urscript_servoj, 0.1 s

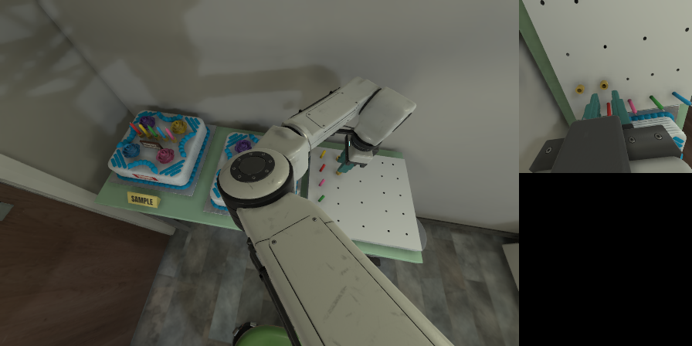R joints -46 68 94 84 -68 -84 51, 826 -7 64, 0 0 -100, -100 0 0, 24. Torso joints 506. Base. Head 10 64. Camera 504 206 579, 43 8 -90, 17 -99 0
servoj([-0.8107, 1.1805, 1.6406, 1.4602, -1.1905, -1.4683, 0.8917])
rq_move(191)
set_torso([0.506])
set_base([0.000, 0.000, 0.0000])
set_head([0.1728, 1.1164])

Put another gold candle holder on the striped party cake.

servoj([-0.7898, 1.1559, 1.6470, 1.4318, -1.1684, -1.4464, 0.8917])
set_base([0.000, 0.000, -0.0001])
